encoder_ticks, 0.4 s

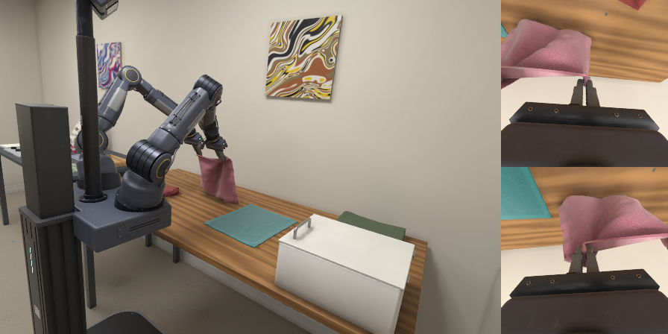R joints -17 47 13 84 -64 43 64, 619 -18 252, 54 1 -84, -1 100 0, 6. L joints -14 36 -4 93 -49 29 47, 616 151 253, 54 2 -84, -4 100 0, 5. Torso joints 592. Base. Camera -452 -973 550, 79 56 -23, 59 -80 8
1860,2583,2200,3005,1320,2538,2775,6,1887,2461,1999,3107,1492,2378,2581,5,592,0,0,2048

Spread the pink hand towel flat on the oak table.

1844,2586,2177,3120,1273,2510,2910,5,1854,2466,1952,3222,1431,2328,2706,5,592,0,0,2048
